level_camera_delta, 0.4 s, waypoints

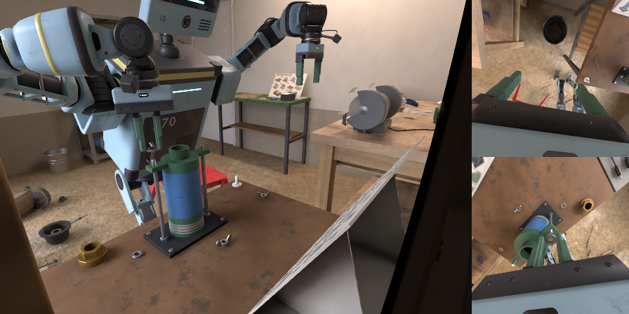R -187 165 546, 1 100 -1, -95 1 -31, 22. L 256 73 978, 0 100 0, -68 0 -73, 110. Base. Camera 422, -1 34 94, 100 2 0

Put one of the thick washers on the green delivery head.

R500526499500500500489 L500500500 B500500500
